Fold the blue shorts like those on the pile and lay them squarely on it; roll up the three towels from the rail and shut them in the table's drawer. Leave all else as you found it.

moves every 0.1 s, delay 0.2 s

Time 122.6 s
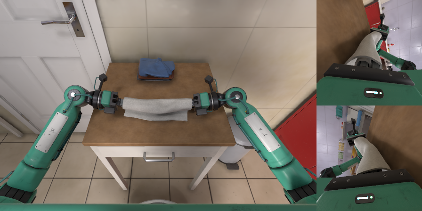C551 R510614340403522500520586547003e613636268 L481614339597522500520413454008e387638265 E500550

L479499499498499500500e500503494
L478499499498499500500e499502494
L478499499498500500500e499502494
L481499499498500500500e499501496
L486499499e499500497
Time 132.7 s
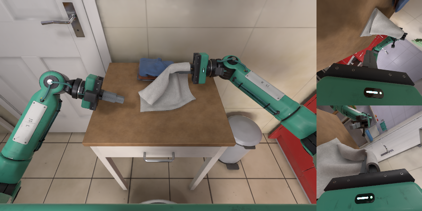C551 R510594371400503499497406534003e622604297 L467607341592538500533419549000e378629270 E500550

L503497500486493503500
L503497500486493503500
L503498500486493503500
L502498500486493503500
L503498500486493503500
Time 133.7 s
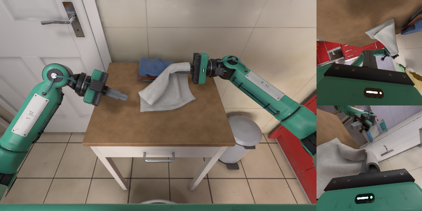C551 R510594371400503499497406534003e622604297 L470605341588547500522458588000e375624275 E500550

L503499500486492503500
L503499500486492503500
L503500500486491503500
L504500500487491503500e504499507
L504500500487491503500
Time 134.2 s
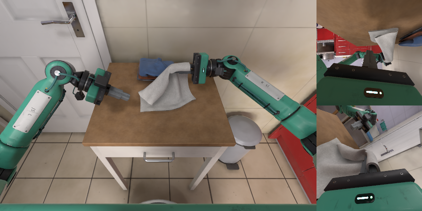C551 R510594371400503499497406534003e622604297 L472605342585552500509485598000e375621279 E500550

L504500500487491503500
L504500500487491503500
L504501500487491503500
L504501500487491503500
L504501500487491503500
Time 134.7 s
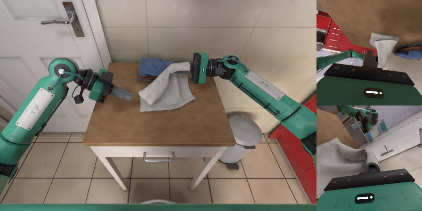C551 R510594371400503499497406534003e622604297 L474606343582557501494507600000e376620282 E500550

L505501500487490503500
L505501501487490503500
L505501500488490503500
L505502500488490503500
L505503500487489503500
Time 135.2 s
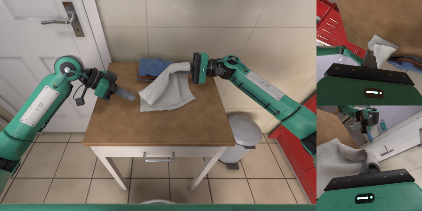C551 R510594371400503499497406534003e622604297 L476607343579561500475532591000e377618286 E500550

L505503501487489503500
L505503500488490503500
L505503500488490503500
L505502500488489503500
L505503500488488503500
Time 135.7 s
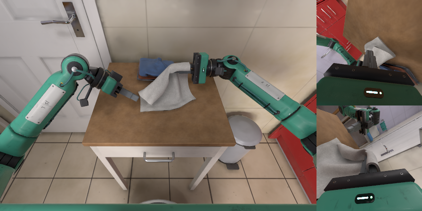C551 R510594371400503499497406534003e622604297 L479609344576565500458548577000e379617288 E500550

L506503500488488503500
L506504501488489503500e509503506
L505504501489489503500
L505504500489488503500
L506504500489488503500
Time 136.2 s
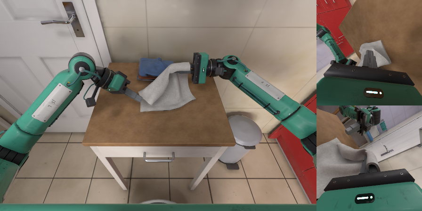C551 R510594371400503499497406534003e622604297 L482611344572569500442560554000e382617291 E500550

L506504500488488503500
L506505501488488503500
L506505501489488503500
L506505500490488503500
L506505500489487503500
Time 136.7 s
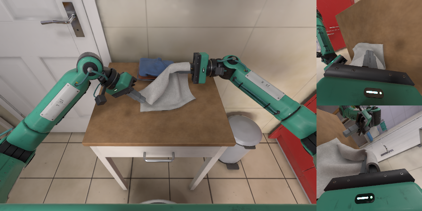C551 R510594371400503499497406534003e622604297 L485614345568574500428566524000e386617294 E500550

L506505500490488503500
L504503500494492502500
hold
hold
hold
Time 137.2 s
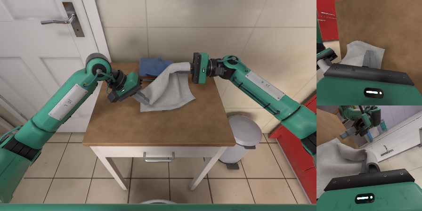C551 R510594371400503499497406534003e622604297 L488616345564577501423564499000e388618296 E500550

hold
hold
hold
L499499499
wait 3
L500501499
L500503499
L500505500
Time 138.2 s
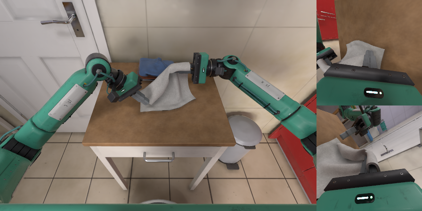C551 R510594371400503499497406534003e622604297 L488616345564577501423564500000e388618296 E500550

L500505500
L500505499
L499505499
L499505499
L500505499
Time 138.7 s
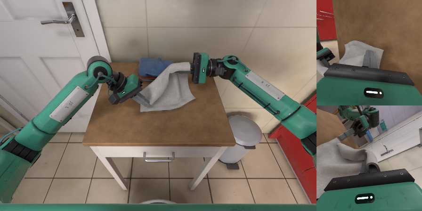C551 R510594371400503499497406534003e622604297 L488619346564577501423564500000e388619295 E500550

L500505499
L500505499
L500505499
L500505499
L500505499
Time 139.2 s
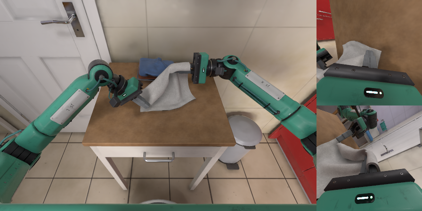C551 R510594371400503499497406534003e622604297 L488623346564577501423564500000e388620293 E500550

L500505499
L500504499
L500499499
hold
hold
